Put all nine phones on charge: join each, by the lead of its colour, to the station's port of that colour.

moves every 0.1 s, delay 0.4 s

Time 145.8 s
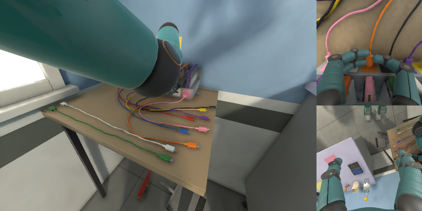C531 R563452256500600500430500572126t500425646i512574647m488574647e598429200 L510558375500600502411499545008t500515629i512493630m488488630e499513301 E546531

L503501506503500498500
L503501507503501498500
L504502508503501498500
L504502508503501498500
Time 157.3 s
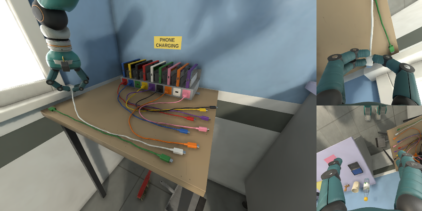C531 R563452256500600500430500572126t500425646i512574647m488574647e597429200 L420545353480598506413485454008t500515629i512493630m488487630e487443325 E546531

L524491490497524512500e546528458
L524490490498524511500e541531453
L526490490498523510500e535532448
L536492489497523509500e532534438
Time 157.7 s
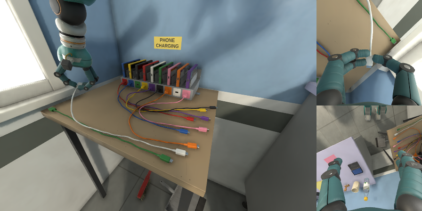C531 R563452256500600500430500572126t500425646i512574647m488574647e597429200 L429541350468594512406470484008t500515629i512493630m488487630e501445315 E546531

L548494487497521508500e526523433
L557496488497515504500e516500440
L562499489497510500500e509492449
L563501491497505497500e505495458
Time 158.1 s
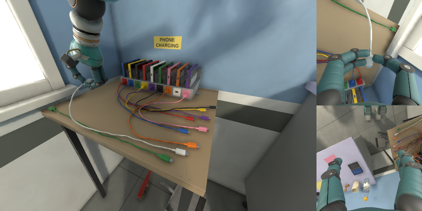C531 R563452256500600500430500572126t500425646i512574647m488574647e597429200 L443536345459588523414454523008t500515629i512493630m488487630e523461287 E546531

L564505491497501495500e503495468
L564505494497500493500e500488481
L562508498496500491500e499487494
L559514508494500487500e498489515
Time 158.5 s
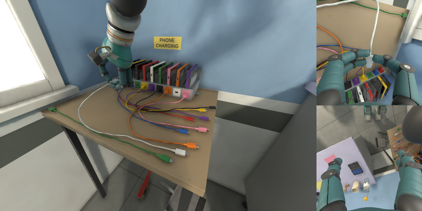C531 R563452256500600500430500572126t500425646i512574647m488574647e597429200 L466535341460588527421453539008t500515629i512493630m488487630e528461267 E546531

L553521519491500484500e498497535
L542527534490500480500e494506555
L530533543489499478500e490521565
L519528541492500482500e488529555
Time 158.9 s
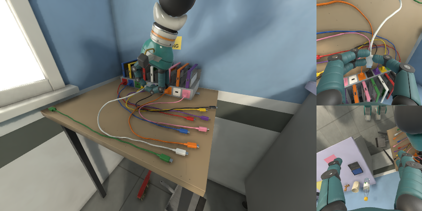C531 R563452256500600500430500572126t500425646i512574647m488574647e597429200 L495538340471593522416464541008t500515629i512493630m488487630e528458258 E546531

L512523532495500488500e488531539
L509515524498500492500e490526524
L506511517499500496500e492521515
L504509511e495514509
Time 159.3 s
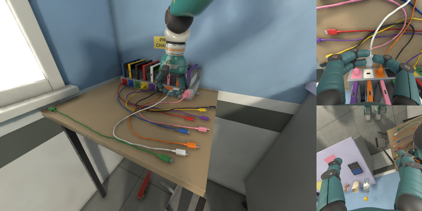C531 R563452256500600500430500572126t500425646i512574647m488574647e597429200 L512551354498600507410495544008t500515629i512493630m488487630e526461278 E546531

L503505507
L501503504
hold
L500500500
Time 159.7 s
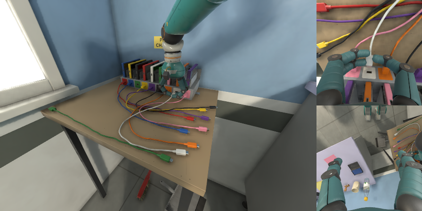C531 R563452256500600500430500572126t500425646i512574647m488574647e597429200 L516557363507600503410505544008t500515629i512493630m488487630e521473291 E546531

hold
hold
L501499502499500501500
L502499504498500502500
L503499508497500504500
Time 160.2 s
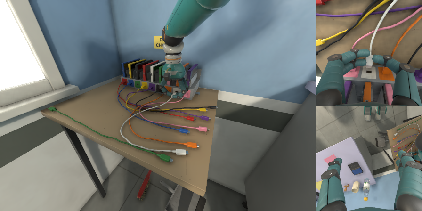C531 R563452256500600500430500572126t500425646i512574647m488574647e597429200 L517558365507600504410505544008t500515629i512493630m488487630e520474292 E546531

L504500510496499505500
L503500508497499503500
L503500506500500501500
L502501504502500499500
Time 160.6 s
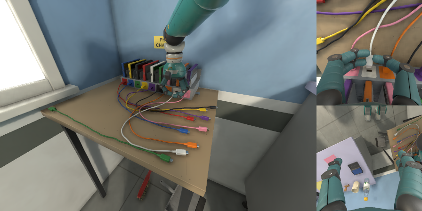C531 R563452256500600500430500572126t500425646i512574647m488574647e597429200 L518558367504600501410503544008t500515629i512493630m488487630e519475295 E546531

L502501504503500498500
L502501504503500499500
L502502504502501499500
Lt500487493m500510495
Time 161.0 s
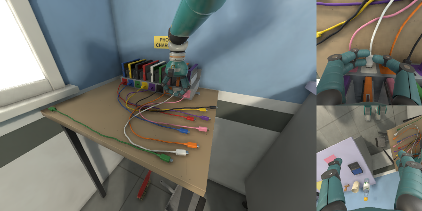C531 R563452256500600500430500572126t500425646i512574647m488574647e598429200 L519558369501600499410501543008t500515629i512493630m488487630e517476298 E546531

hold
hold
L503502504502500499500
L503502506503500498500
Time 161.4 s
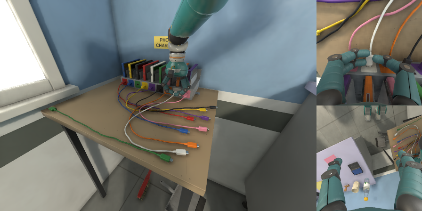C531 R563452256500600500430500572126t500425646i512574647m488574647e598429200 L519558370502600502410501543008t500515629i512493630m488487630e518476297 E546531

L504502507503500498500
L504503508503500498500
L505503508503500498500
L505503509503500498500
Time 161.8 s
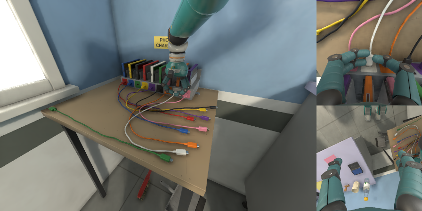C531 R563452256500600500430500572126t500425646i512574647m488574647e598429201 L519558370503600503410501543008t500515629i512493630m488487630e518476297 E546531

hold
hold
hold
hold
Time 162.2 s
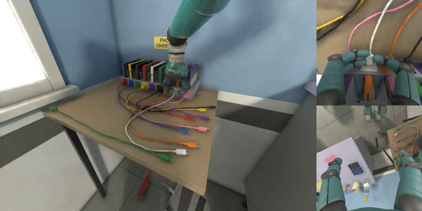C531 R563452256500600500430500572126t500425646i512574647m488574647e598429201 L520558371505600507410501543008t500515629i512493630m488487630e519477296 E546531

L502502504t500488493i500509496m500509496
L501501502t500495496i500500498m500502498
L500500500t500504499i500490500m500495500
L500500499t500507500i500487500m500492500
Lt500508501i500486502m500492501
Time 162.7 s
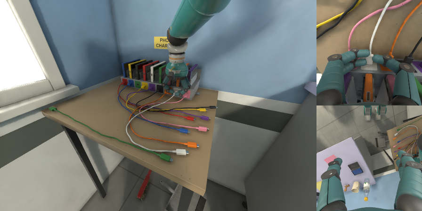C531 R563452256500600500430500572126t500425646i512574647m488574647e598429201 L520558371505600508409501542007t500515629i512493630m488487630e519477296 E546531

L500500499t500506502i500492501m500495501
L499497497t500503501i500497501
L497495494t500502500m500501500
L493490487t500500499i500501500m500501500e506489488
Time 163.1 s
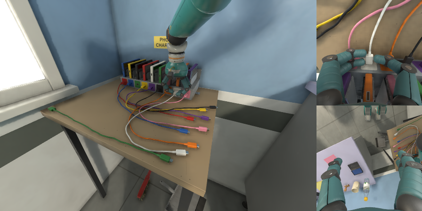C531 R563452256500600500430500572126t500425646i512574647m488574647e597429200 L520558371506599509410502543022t500520629i512482630m488481630e519476294 E546531

L486487480500498501500t500499500e509486482
L470488478500491501500e508488483
L453494478499484500500t500499500e505492489
L443496483499479500500t500499500e501494499
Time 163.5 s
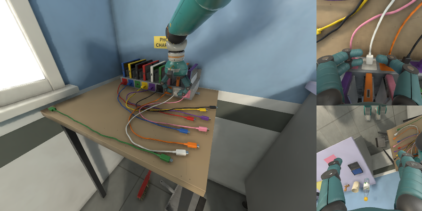C531 R563452256500600500430500572126t500425646i512574647m488574647e597429200 L519556369506599508410502543027t500523630i512479631m488479631e520475293 E546531

L438498488499475501500e497496509
L435499489499473501500
L434499490499473500500
L435500490499473500500
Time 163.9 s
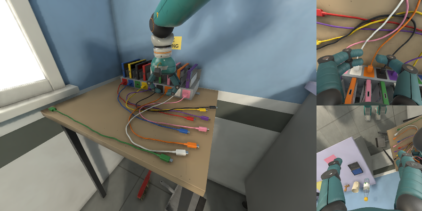C531 R563452256500600500430500572126t500425646i512574647m488574647e597429200 L500551358504599509402502522025t500522630i512480631m488480631e523469287 E546531

L436500490499473501500e483500531
L436500490499474501500e479499534
L436500490499474500500
L436499490499474500500
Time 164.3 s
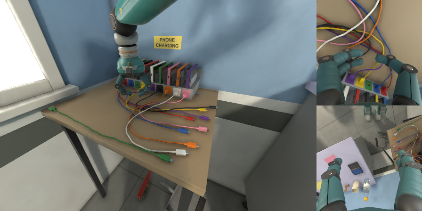C531 R563452256500600500430500572126t500425646i512574647m488574647e597429200 L474551354501600509401502486025t500522630i512480631m488480631e521469293 E546531

L436499491499474501500
L435500491499473501500
L436501491499473500500e454505537
L440504492499476500500e453506533
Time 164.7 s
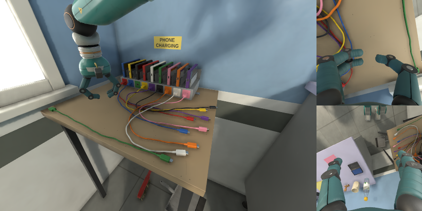C531 R563452256500600500430500572126t500425646i512574647m488574647e597429200 L442550348497600507418502443025t500522630i512480631m488480631e508470312 E546531

L447507494500480500500e457509525
L461510498500487501500e466512516
L475512502500493501500
L486512502
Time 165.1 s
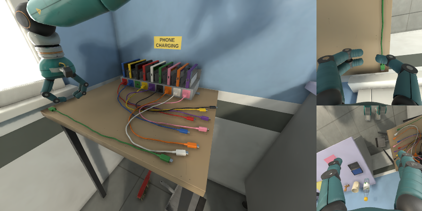C531 R563452256500600500430500572126t500425646i512574647m488574647e597429200 L417551345495600505443501418025t500522630i512480631m488480631e493472324 E546531

L493509502500499500500
hold
hold
hold
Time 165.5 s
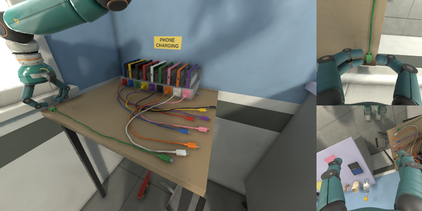C531 R563452256500600500430500572126t500425646i512574647m488574647e597429200 L401555344494600503459500409025t500522630i512480631m488480631e478477332 E546531

hold
L498503502500501500500
L496507503
L494511503500502500500
L494512503
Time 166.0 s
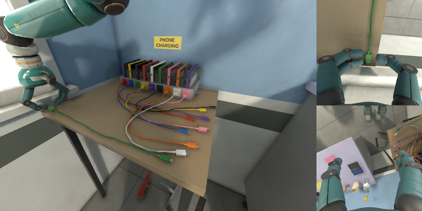C531 R563452256500600500430500572126t500425646i512574647m488574647e597429200 L400557344494600503459500409025t500522630i512480631m488480631e476479333 E546531

L496511502500501500500
L498509501
L499506500
L500504500
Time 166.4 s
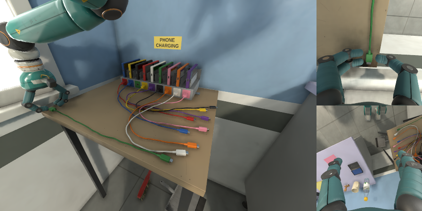C531 R563452256500600500430500572126t500425646i512574647m488574647e597429200 L398561345494600503457500410025t500522630i512480631m488480631e474481333 E546531

hold
Li500499501
hold
hold
